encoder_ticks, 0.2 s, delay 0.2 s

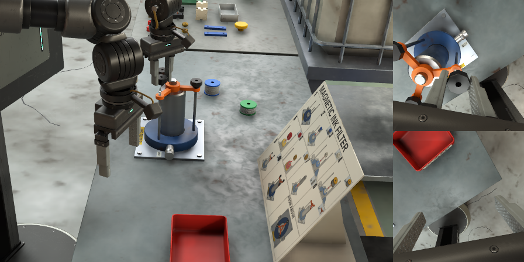R joints 132 24 -130 89 -71 38 148, 562 -266 284, 0 0 -100, 0 -100 0, 110. L joints 127 24 -111 118 -69 27 156, 450 162 236, 0 0 -100, -47 -88 0, 33. Torso joints 660. Base. Camera 1044 -1108 947, -30 79 -53, 92 39 5
3554,2318,574,3061,1236,2486,3733,110,3490,2317,787,3394,1261,2356,3818,33,660,0,0,2048

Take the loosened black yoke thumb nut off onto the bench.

3555,2317,575,3062,1235,2486,3734,110,3454,2154,695,3178,1340,2380,3166,0,660,0,0,2048
